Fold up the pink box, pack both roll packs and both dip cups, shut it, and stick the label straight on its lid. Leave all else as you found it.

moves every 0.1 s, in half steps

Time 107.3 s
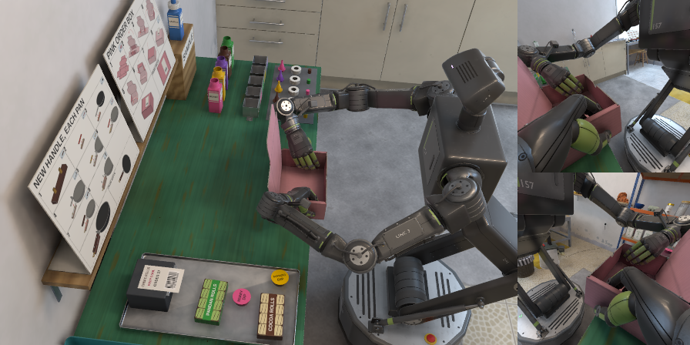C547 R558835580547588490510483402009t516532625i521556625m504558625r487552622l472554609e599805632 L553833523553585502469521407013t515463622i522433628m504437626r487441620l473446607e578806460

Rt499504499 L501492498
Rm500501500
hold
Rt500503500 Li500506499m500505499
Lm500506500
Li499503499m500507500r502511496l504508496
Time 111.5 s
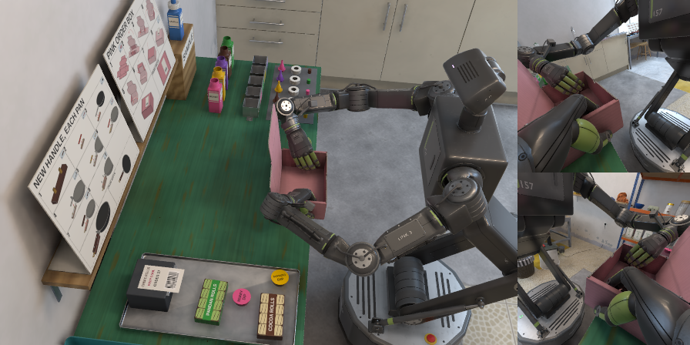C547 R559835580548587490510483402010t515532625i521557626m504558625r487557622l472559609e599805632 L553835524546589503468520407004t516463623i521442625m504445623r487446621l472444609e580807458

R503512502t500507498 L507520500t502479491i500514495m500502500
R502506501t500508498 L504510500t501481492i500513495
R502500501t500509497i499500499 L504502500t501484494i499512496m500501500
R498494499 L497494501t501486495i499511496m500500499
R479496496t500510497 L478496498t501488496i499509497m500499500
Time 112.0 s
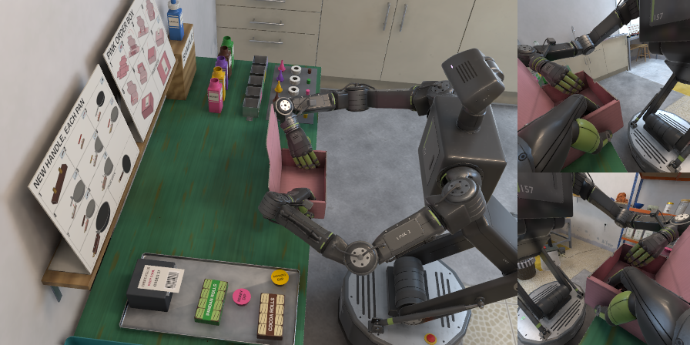C547 R558834580550586490509483402009t515533625i521558625m504557625r487557622l472560609e598804631 L552834524549587502469520407005t516463623i521442626m504445624r487447621l472445609e579807459

R459500493497506493500 L457500496t500490497
R448502492t499507498i500501500r500497500l500497500 L445502493498502492500t500491497i499508497
R448502492499506497500t499508498i500498500m500499500r500496500l500495500 L445504493
R468504494t500512497i500496499m500498499 L466504494t500489497i499509498m500501501r500502500l500502500
Rt500513496i500494498m500497499 Lt500488496i500510497m500501500
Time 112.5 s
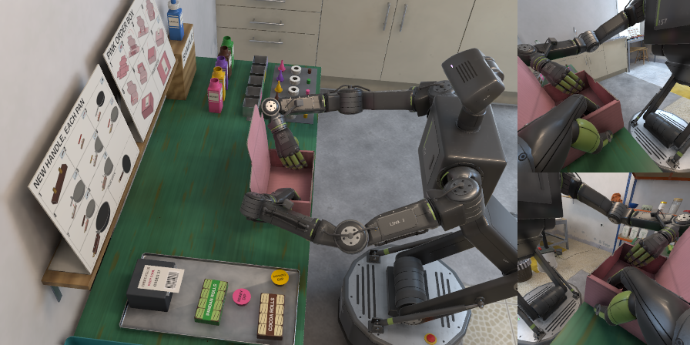C547 R547833578551585489507483402007t517534625i521558625m504557625r487554622l472556609e590798620 L540833523551586501468520407006t516464624i521442626m504444624r487447621l472445609e573799471

Rt499512496i500496498m500498499 Lt500487496
Rt499510497i500497499 L503506499t500489497i500508497
R500502500t499507498i500499500m500501501 Lt499493498i499506498m500499501 B500501500
Lt499494498 B503509500
Lt499496499i499505499m500499501 B509522500
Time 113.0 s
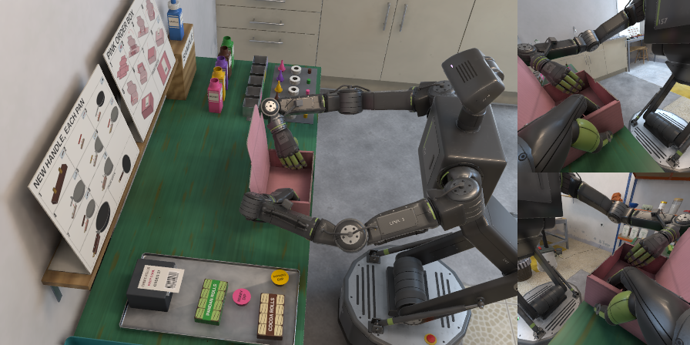C547 R547833578551586489507483402006t517535625i521558625m504555625r487553622l472555609e589798619 L540833522551586501468520407006t516464624i521442626m504444624r487449621l472447609e572799470

Rt498506499i500499500m500501500 L500506493500500496500t500497499i500504499m500499500 B514536500
Rt498505499 Lt500498499 B517546500
Rt498504499i500501500 Lt500499499m500499500 B518549500
Rm500501500 Lt500499500i500503499 B517544500
Rt499504499 Lt500496499i500504499 B513533500
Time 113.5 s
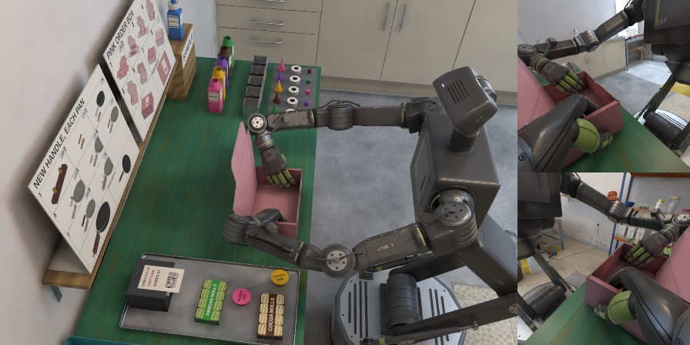C547 R535833555551585489507483402009t516534625i521558625m504557625r487553622l472555609e578798597 L528833499551586501468521408009t515466624i521442626m504443625r487449621l472447609e560799449

Rt499503499 Lt500492498i500505498m500501500 B506517500
hold
R507502507 Li500506498l500501500
Rt500504499 Lt500494499
Rt500505499i500499500 Lt500495499
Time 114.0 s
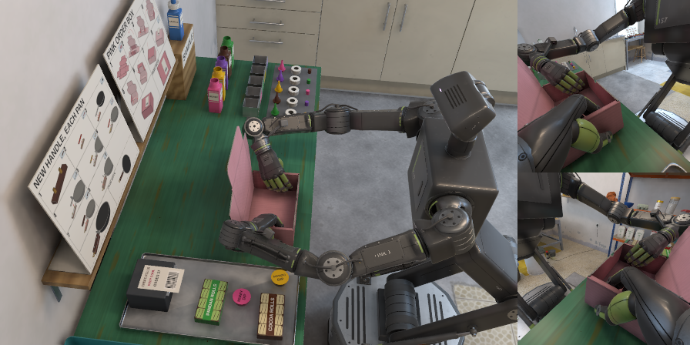C547 R533833552551585488507483402009t515533625i521559625m504557625r487553622l472555609e576798594 L526833496551586501468520407007t515465624i521442626m504444625r487449621l472447609e559799445

Rt500506498i500498499 Li499505499
Lt500497499
Li500505499
Rt500508498m500499500 Lt500498499m500499500
Rt501512496i500497499m500498499 Lt500498499i500504498
R501498498500500500500t501513496i500496499 L501498498500500500500t500499500i500504499
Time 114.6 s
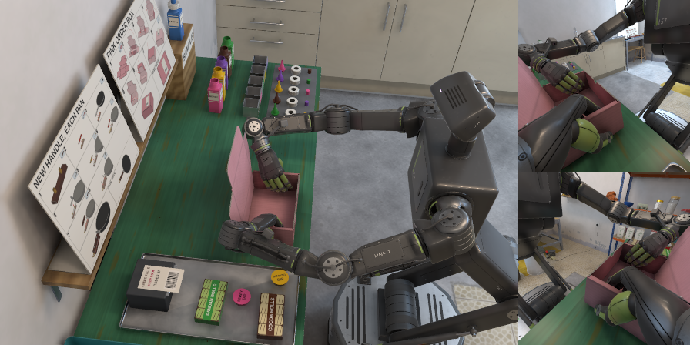C547 R533833552550586489507483402007t516534625i521558625m504556624r487553622l472555609e576798594 L526833496551586501468520408008t515466624i521442626m504443625r487449621l472448609e558799445

R501500498t500506499i500498500m500499500 L501500498t500499500i500502499
Rt500498501i500501500m500502501 L503502499t500499500i500500501
R503502499t499495501i500502500m500504501r500503500l500503500 L504504500t500502500i500497500m500498500r500497500l500497500
R503504499t500494500i500505500m500506501r500505500l500505500 Lt500504500i500495500m500496500r500495500l500495500
R503506499t500488499i500513500m500513500r500513500l499516500 L502506501t500512499i500486499m500489500r500486500l499484500
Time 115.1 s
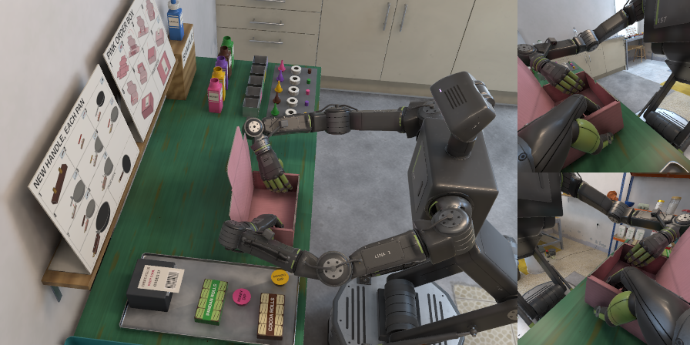C547 R533834552550586489507483402016t516530625i521562625m504560625r487557622l472559609e576799594 L526834496550587501467520408014t516468624i521438627m504440625r487445621l472444609e559799445

Rt500481499i500521500m500517500r500524500l499522501 L502506501t500521500i499482499m500480501r500475500l500474501
R501492503500508504500t499485499i500516500r500521500 L502498501500496500500t499517500i500483499m500482501l500479501
R502468504499518516500m500511500l501513500 L502486501500490504500i500490499m500488500l501486500
R504444505501524524500r500505499 L501476503501486510500t500503500r500494500l501494499
R507432504501524527500m500504500l501503499 L503468502502486511500i500499500
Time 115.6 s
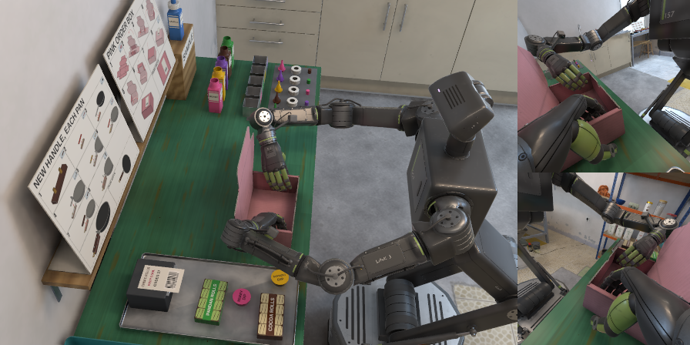C547 R532826552536592484496484401051t515513624i521580625m504579625r487580621l472582610e582800603 L525831496545589504473518406053t515487624i521419625m504420625r487421621l472418609e560800440

R502430508503526525500 L504464500502486511500
R497434515506528520500 L503466502501488513500
R495450526505530508500 L499464502500490514500
R495472537500530493500 L497462501500490514500
R498488544495532485500 L496462502502490516500
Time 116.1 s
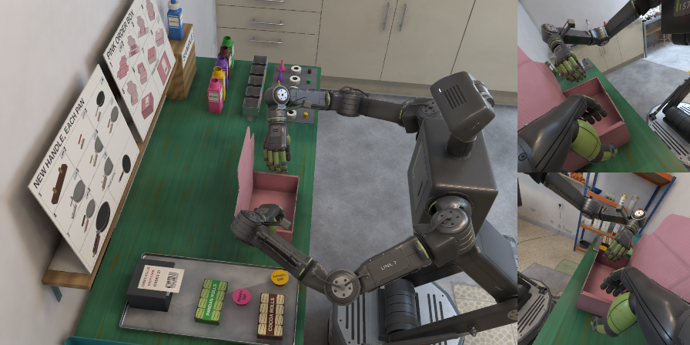C547 R531814558523595480474486404052t515513624i521580625m504580625r487581621l472582609e589797615 L525823497534594508480516403053t515487624i521419626m504420625r487420621l472417609e562799432

R499492545495532482500e525496528 L495462504501492517500
R499492542498532482500e523490527 L496466507499494516500
R499492542498532482500 L496472509499496516500
R499494542496532483500 L497482512498496518500
R497494541495532482500 L496490517496496517500
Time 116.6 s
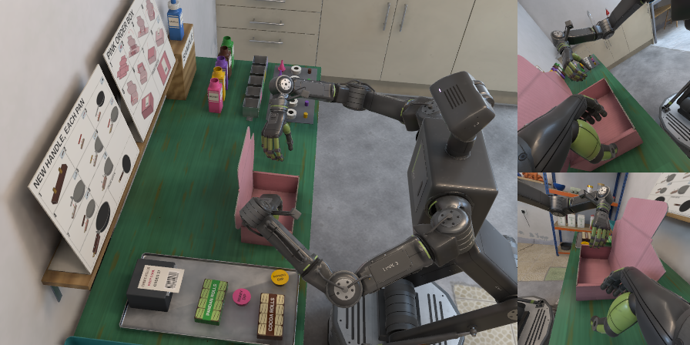C547 R531812569531590468445490417052t515513624i521580625m504580625r487581621l472582609e596795622 L522815499518598509483512402053t515487624i521419626m504420625r487420621l472417609e562797428

R493494536493532481500 L496496517496498517500
R484492528489532484500 L497498519495498518500e498492499
R479492522486530484500 L497498519495496518500
R474492514484528485500 L498498518496498517500
R472494510483528486500 L498500518498498518500
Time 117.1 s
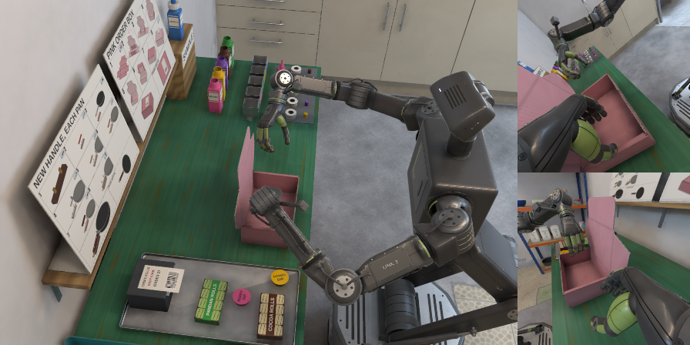C547 R526810577533579449422493438052t515513624i521580625m504580625r487581621l472582609e599796625 L521815504502600505485505401053t515487624i521419626m504420625r487420621l472417609e562795429

R472494510483528486500 L497500519498498518500
R474494511484528485500 L498506522496498517500
R471492512482530484500 L499512528496498517500
R471492512481530485500 L501524532499498513500
R472494510483528486500 L504538531
